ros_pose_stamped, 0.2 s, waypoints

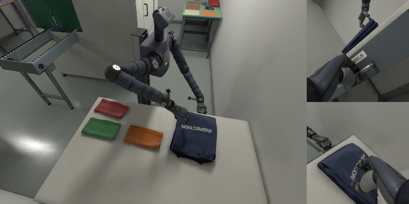R 377 -421 952, 8 2 -100, 96 26 9, 36, tips 15 22 124, 21 72 125, 4 72 125, -12 72 122, -28 75 109. L 505 -173 718, 21 -80 -56, -13 54 -83, 0, tips 15 -39 124, 19 -50 123, 6 -48 125, -13 -54 122, -28 -54 109. Base. Camera 431 -1014 1767, -26 61 -75, 92 38 -1
right_pose: {position: {x: 0.3772, y: -0.4207, z: 0.9522}, orientation: {x: 0.606, y: 0.794, z: 0.035, w: 0.025}}
right_gripper: {position: 0.0356}
right_thumb: {thumb_x: 0.0149, thumb_y: 0.0218, thumb_z: 0.1244}
right_index: {index_x: 0.0211, index_y: 0.0723, index_z: 0.1251}
right_middle: {middle_x: 0.0044, middle_y: 0.0724, middle_z: 0.1253}
right_ring: {ring_x: -0.0123, ring_y: 0.0720, ring_z: 0.1217}
right_little: {little_x: -0.0276, little_y: 0.0745, little_z: 0.1094}
left_pose: {position: {x: 0.5047, y: -0.1728, z: 0.7181}, orientation: {x: -0.109, y: 0.877, z: -0.465, w: 0.062}}
left_gripper: {position: 0.0000}
left_thumb: {thumb_x: 0.0150, thumb_y: -0.0385, thumb_z: 0.1236}
left_index: {index_x: 0.0186, index_y: -0.0500, index_z: 0.1232}
left_middle: {middle_x: 0.0057, middle_y: -0.0483, middle_z: 0.1246}
left_ring: {ring_x: -0.0129, ring_y: -0.0540, ring_z: 0.1216}
left_little: {little_x: -0.0283, little_y: -0.0544, little_z: 0.1091}
base: {forward: 0.0000, left: 0.0000, turn_left: 0.000}

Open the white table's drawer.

right_pose: {position: {x: 0.3767, y: -0.4200, z: 0.9522}, orientation: {x: 0.610, y: 0.791, z: 0.034, w: 0.026}}
right_gripper: {position: 0.0360}
right_thumb: {thumb_x: 0.0148, thumb_y: 0.0210, thumb_z: 0.1244}
right_index: {index_x: 0.0207, index_y: 0.0725, index_z: 0.1250}
right_middle: {middle_x: 0.0037, middle_y: 0.0729, middle_z: 0.1262}
right_ring: {ring_x: -0.0126, ring_y: 0.0714, ring_z: 0.1221}
right_little: {little_x: -0.0275, little_y: 0.0739, little_z: 0.1093}
left_pose: {position: {x: 0.4991, y: -0.1365, z: 0.7199}, orientation: {x: -0.112, y: 0.876, z: -0.466, w: 0.058}}
left_gripper: {position: 0.0001}
left_thumb: {thumb_x: 0.0192, thumb_y: -0.0683, thumb_z: 0.1084}
left_index: {index_x: 0.0197, index_y: -0.0378, index_z: 0.1177}
left_middle: {middle_x: 0.0048, middle_y: -0.0407, middle_z: 0.1203}
left_ring: {ring_x: -0.0120, ring_y: -0.0482, ring_z: 0.1188}
left_little: {little_x: -0.0279, little_y: -0.0522, little_z: 0.1088}
base: {forward: 0.0000, left: 0.0000, turn_left: 0.001}
